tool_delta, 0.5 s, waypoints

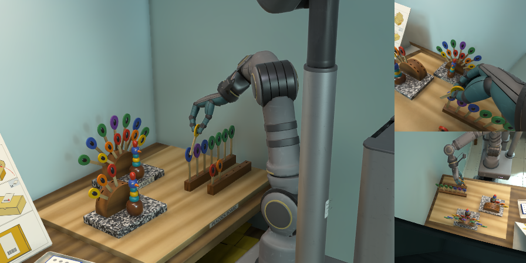R -10 514 1393, -29 88 -38, -79 0 61, 3, tips 13 33 105, 18 48 104, 3 49 104. Base. Camera 717, -1 35 94, 100 2 0

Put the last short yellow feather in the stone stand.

R570554583499539501497t500509497i500495498m500497499 B500500500
